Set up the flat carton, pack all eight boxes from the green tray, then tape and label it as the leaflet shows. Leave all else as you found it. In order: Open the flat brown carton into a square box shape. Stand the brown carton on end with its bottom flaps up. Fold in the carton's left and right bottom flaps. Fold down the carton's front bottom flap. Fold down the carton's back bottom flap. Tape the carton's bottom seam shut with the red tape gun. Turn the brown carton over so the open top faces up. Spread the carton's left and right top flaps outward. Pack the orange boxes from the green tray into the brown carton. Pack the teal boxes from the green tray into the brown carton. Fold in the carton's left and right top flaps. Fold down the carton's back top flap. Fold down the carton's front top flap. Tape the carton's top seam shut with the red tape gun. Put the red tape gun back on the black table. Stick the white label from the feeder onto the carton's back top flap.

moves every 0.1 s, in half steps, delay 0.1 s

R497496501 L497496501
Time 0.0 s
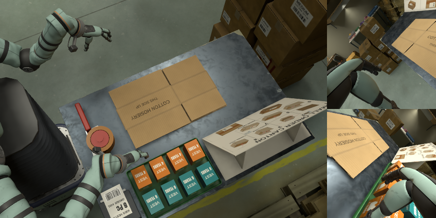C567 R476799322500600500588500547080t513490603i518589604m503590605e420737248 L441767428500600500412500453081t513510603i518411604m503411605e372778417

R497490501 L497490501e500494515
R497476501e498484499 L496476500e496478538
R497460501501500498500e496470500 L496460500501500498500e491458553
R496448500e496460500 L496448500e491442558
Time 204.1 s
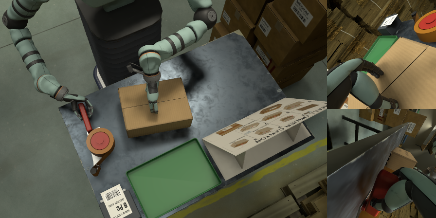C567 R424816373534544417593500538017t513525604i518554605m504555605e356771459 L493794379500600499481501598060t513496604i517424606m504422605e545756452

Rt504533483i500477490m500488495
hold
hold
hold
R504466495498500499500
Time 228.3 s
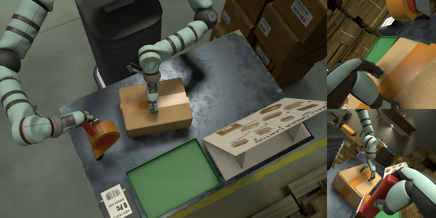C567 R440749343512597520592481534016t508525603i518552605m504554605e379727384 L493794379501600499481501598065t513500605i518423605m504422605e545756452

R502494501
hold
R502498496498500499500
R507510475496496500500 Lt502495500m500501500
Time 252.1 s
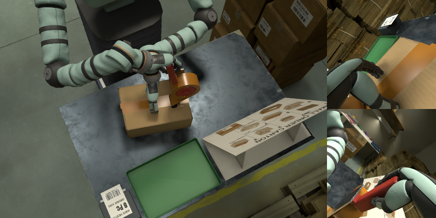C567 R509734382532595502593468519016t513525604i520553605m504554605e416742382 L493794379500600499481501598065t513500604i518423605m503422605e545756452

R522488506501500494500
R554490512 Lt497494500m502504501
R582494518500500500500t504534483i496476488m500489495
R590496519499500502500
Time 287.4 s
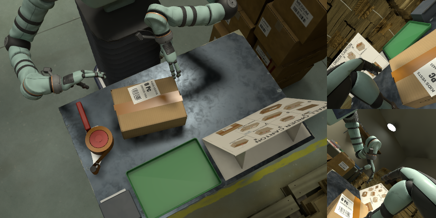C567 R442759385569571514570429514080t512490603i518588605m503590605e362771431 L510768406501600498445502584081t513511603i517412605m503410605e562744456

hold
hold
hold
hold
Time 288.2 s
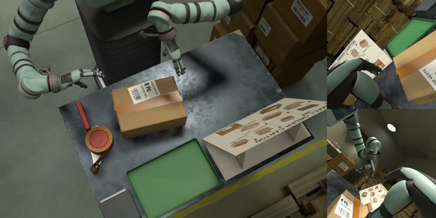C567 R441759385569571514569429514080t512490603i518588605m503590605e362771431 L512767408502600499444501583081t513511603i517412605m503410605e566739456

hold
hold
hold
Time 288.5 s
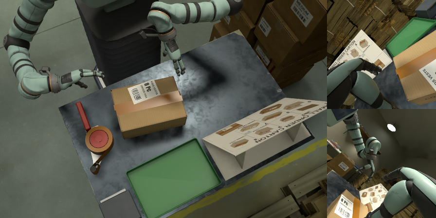C567 R441759385569571514569429514080t512490603i518588605m503590605e362771431 L512767407502600499444501583081t513511603i517412605m503410605e566739456

hold
hold
hold
hold
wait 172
done
